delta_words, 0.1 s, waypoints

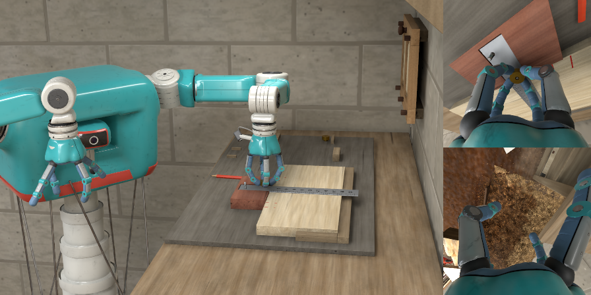R -337 503 1373, 1 100 0, 81 -1 -59, 70, tips 0 -42 123, 96 0 108, 0 42 123, -96 0 109. L 93 589 1659, 0 100 0, -4 0 100, 19, tips 0 16 122, 16 0 122, 0 -16 122, -16 0 122. Base. Camera 645, -1 29 96, 100 3 0

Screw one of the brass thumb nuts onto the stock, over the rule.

R right 0 tipaway 0 open 1t500500500i500500501m500500500r500500500 L right 1 up 1 ccw 7 open 3t500502500i502500500m500498500r498500500 B500500500
